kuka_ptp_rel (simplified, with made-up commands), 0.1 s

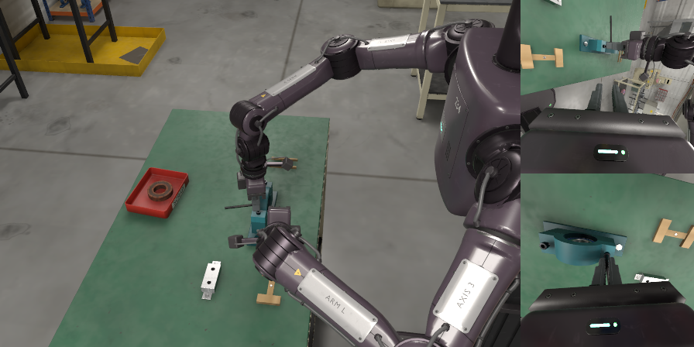R joints 73 24 -92 65 -75 -11 116, 551 -142 118, 1 0 -100, -26 97 -1, 5. L joints 34 47 -45 105 -58 6 129, 461 38 242, 9 -81 -58, 4 -58 81, 18. Torso joints 912. Base. Camera 354 808 1076, 14 -74 -66, -99 -15 -4

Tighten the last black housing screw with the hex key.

R: PTP_REL {A1 0.15, A2 0.13, A3 0.13, A4 0.37, A5 -0.26, A6 -0.03, A7 0.24}
R: GRIP(0.0)
L: PTP_REL {A1 -0.05, A2 0.05, A3 0.02, A4 0.08, A5 0.03, A6 -0.01, A7 0.01}
